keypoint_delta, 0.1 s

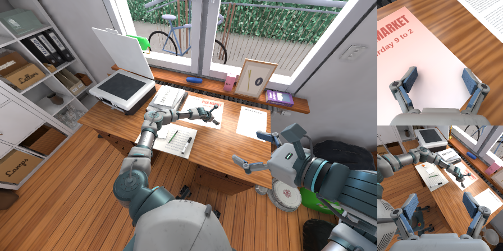R 165 333 157, -47 58 66, 76 -12 64, 96. L 207 803 612, 59 73 34, 51 -1 -86, 96. Base. Camera 813, 0 83 56, 100 0 0

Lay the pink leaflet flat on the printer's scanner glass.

R500500501500500499500500499 L500502500500501499500501499
